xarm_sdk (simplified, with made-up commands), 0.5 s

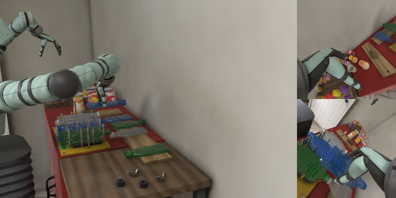R 466 -222 166, 1 -1 -100, 19 98 -1, 46, tips 13 0 105, 13 79 106, 6 38 53. L 398 249 341, 0 0 -100, -100 0 0, 81, tips 13 10 103, 18 -89 104, 3 -90 105. Base. Camera -54 -1397 506, 52 82 -25, 84 -54 -2
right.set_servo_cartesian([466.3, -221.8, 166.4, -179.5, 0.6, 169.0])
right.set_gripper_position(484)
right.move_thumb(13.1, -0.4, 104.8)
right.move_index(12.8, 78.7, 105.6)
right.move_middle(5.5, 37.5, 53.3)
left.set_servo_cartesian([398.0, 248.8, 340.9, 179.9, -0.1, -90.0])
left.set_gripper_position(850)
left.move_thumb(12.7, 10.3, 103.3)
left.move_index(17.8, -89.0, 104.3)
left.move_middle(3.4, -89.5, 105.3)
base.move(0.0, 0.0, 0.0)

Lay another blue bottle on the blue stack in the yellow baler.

right.set_servo_cartesian([401.7, -135.9, 136.1, -180.1, 0.2, 168.9])
right.set_gripper_position(322)
right.move_thumb(13.1, 6.6, 105.4)
right.move_index(13.0, 71.3, 106.4)
right.move_middle(5.5, 37.6, 53.2)
left.set_servo_cartesian([398.0, 249.5, 340.9, 179.9, -0.2, -90.0])
base.move(0.0, -0.2, 0.0)
